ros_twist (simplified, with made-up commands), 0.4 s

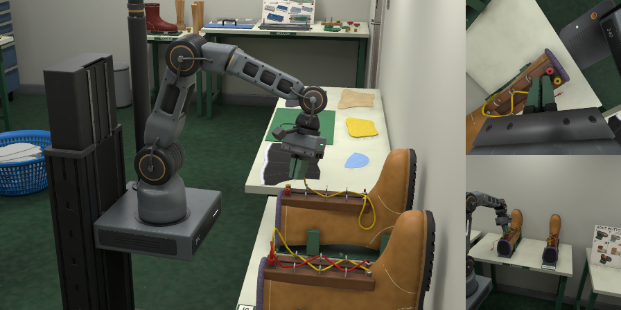R 453 -66 203, -13 -30 -94, -93 37 1, 3. Base. Camera 668 -1458 799, -25 90 -36, 96 26 0

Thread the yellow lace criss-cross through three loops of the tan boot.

twist: {linear: {x: 0.016, y: -0.056, z: -0.025}, angular: {x: 0.27, y: -0.05, z: 0.74}}
gripper: {position: 0.000}
cmd_vel: {linear: {x: 0.000, y: 0.000}, angular: {z: 0.000}}
